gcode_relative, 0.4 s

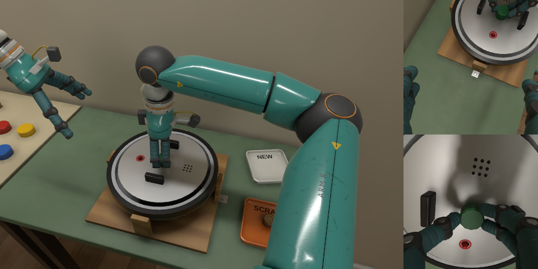R 492 -75 924, 0 1 -100, -100 -2 0, 22, tips 0 -20 145, 12 18 145, -12 20 146. L 542 130 1012, 7 -52 -85, -99 -13 0, 126, tips 0 76 146, 12 -74 147, -12 -74 147. Camera 85 -161 1375, 73 -1 -68, 2 -100 3

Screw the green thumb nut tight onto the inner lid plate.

T1 G91 G1 X-0.1 Y-0.9 Z0.2 A-0.4 B0.4 C-48.6 S6.9
T2 G91 G1 X0.1 Y0.0 Z0.0
